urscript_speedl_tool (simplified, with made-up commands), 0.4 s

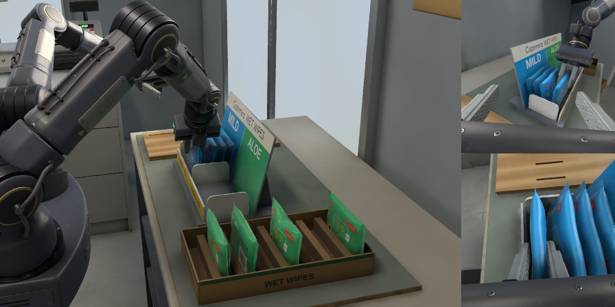R -105 505 1265, -16 81 57, 97 1 26, 23. L -169 409 1470, 66 19 -72, -74 0 -68, 110. Base. Camera 611, -1 38 92, 100 2 0

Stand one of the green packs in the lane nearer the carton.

right: speedl(in_tool([0.013, 0.016, -0.019, -0.17, -0.01, -0.12]), a=5)
right: rq_move(202)
left: speedl(in_tool([0.000, 0.000, 0.000, 0.00, 0.00, 0.00]), a=5)
left: rq_move(1)
set_base([0.000, 0.000, 0.000])
